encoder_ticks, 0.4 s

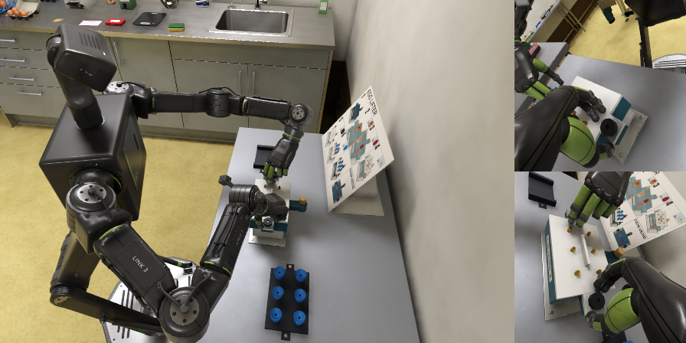R joints 71 53 -74 119 63 -64 31, 460 -134 121, -1 0 -100, 81 59 -1, 38, tips 15 20 124, 24 73 125, 7 74 125, -10 40 66, -22 39 60. L joints 76 11 -64 50 102 -103 -95, 519 52 119, 0 -1 -100, 71 70 0, 43, tips 13 -17 124, 25 -79 125, 6 -72 125, -10 -41 61, -22 -40 55. Torso joints 451. Base. Camera 333 -746 938, 11 71 -70, 99 -14 1
2861,2649,1207,3402,2764,1317,2404,38,15,20,124,24,73,125,7,74,125,-10,40,66,-22,39,60,2917,2177,1314,2615,3214,876,968,43,13,-17,124,25,-79,125,6,-72,125,-10,-41,61,-22,-40,55,451,0,0,2048

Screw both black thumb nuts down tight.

2861,2649,1207,3402,2763,1316,2405,38,15,20,124,24,73,125,7,74,125,-10,40,66,-21,39,60,2917,2186,1317,2628,3216,873,974,42,14,-18,125,24,-75,125,7,-75,125,-10,-39,65,-21,-39,60,451,0,0,2048
